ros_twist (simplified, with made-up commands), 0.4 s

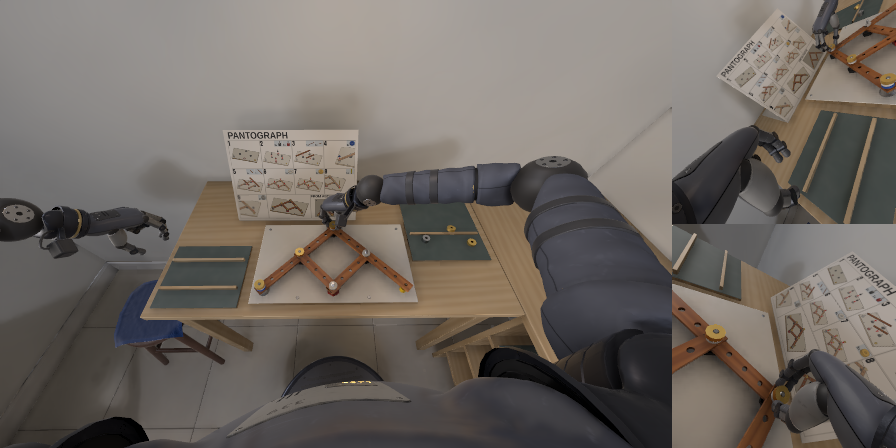R 552 -66 69, -1 0 -100, 69 72 -1, 18, tips 15 32 123, 23 63 124, 6 65 124, -10 41 57, -21 41 52. L 502 413 151, 0 0 -100, -74 68 0, 41, tips 15 -19 124, 24 -75 125, 6 -75 125, -10 -40 65, -21 -39 59. Base. Head -9 53. Camera 124 -10 640, 60 -9 -80, -15 -99 0

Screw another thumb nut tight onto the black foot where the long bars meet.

right_twist: {linear: {x: 0.001, y: 0.002, z: 0.000}, angular: {x: 0.00, y: -0.02, z: -1.62}}
right_gripper: {position: 0.002}
right_thumb: {thumb_x: 0.003, thumb_y: 0.014, thumb_z: -0.005}
right_index: {index_x: 0.000, index_y: -0.007, index_z: -0.001}
right_middle: {middle_x: 0.001, middle_y: -0.006, middle_z: -0.002}
right_ring: {ring_x: -0.001, ring_y: 0.003, ring_z: -0.002}
right_little: {little_x: -0.001, little_y: 0.003, little_z: -0.003}
left_twist: {linear: {x: 0.000, y: 0.000, z: 0.000}, angular: {x: 0.00, y: 0.00, z: 0.00}}
left_gripper: {position: 0.041}
left_thumb: {thumb_x: 0.000, thumb_y: 0.000, thumb_z: 0.000}
left_index: {index_x: 0.000, index_y: 0.000, index_z: 0.000}
left_middle: {middle_x: 0.000, middle_y: 0.000, middle_z: 0.000}
left_ring: {ring_x: 0.000, ring_y: 0.000, ring_z: 0.000}
left_little: {little_x: 0.000, little_y: 0.000, little_z: 0.000}
cmd_vel: {linear: {x: 0.000, y: 0.000}, angular: {z: 0.000}}
head: {pan: 0.00, tilt: 0.00}
